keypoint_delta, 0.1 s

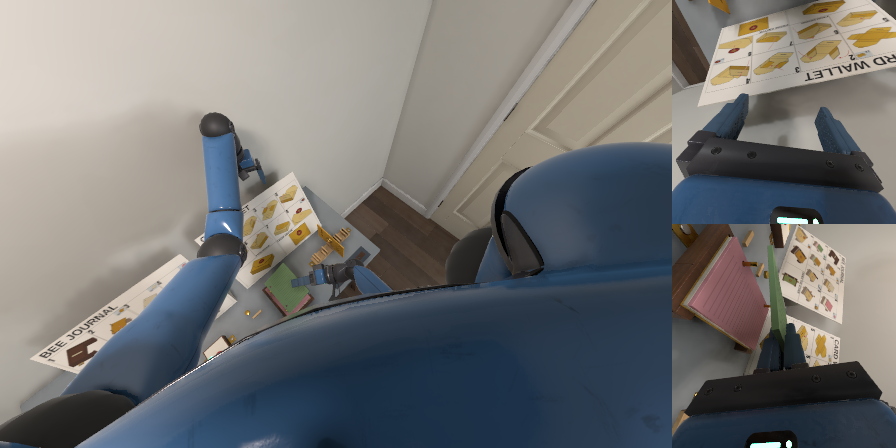R -147 832 189, -95 28 -15, -24 -94 -24, 9. L -300 614 476, 0 100 0, -93 0 -37, 94. Base. Camera 951, 0 89 46, 100 0 0

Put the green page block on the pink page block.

R497531495491466490500482499 L500500500 B500500500
